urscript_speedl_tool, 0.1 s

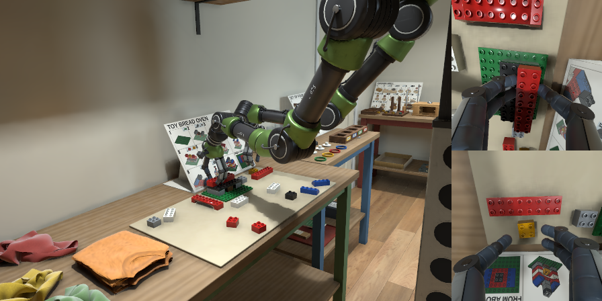R 104 446 1474, -1 100 -1, -57 -1 -82, 44, tips 0 -31 146, 12 30 147, -12 30 147. L -60 452 1270, 3 100 -3, -75 4 66, 27, tips 0 23 145, 12 -21 146, -12 -21 147. Base. Camera 1317, -1 26 97, 100 4 0

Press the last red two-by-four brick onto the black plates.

speedl(in_tool([0.000, 0.000, 0.000, 0.00, 0.00, 0.00]), a=5) # right
rq_move(166) # right
set_thumb([0.000, 0.000, 0.000]) # right
set_index([0.000, 0.000, 0.000]) # right
set_middle([0.000, 0.000, 0.000]) # right
speedl(in_tool([0.000, -0.002, -0.041, 0.00, 0.00, 0.00]), a=5) # left
rq_move(192) # left
set_thumb([0.000, 0.015, 0.001]) # left
set_index([0.000, -0.014, 0.001]) # left
set_middle([0.000, -0.014, 0.001]) # left
set_base([0.000, 0.000, 0.00])
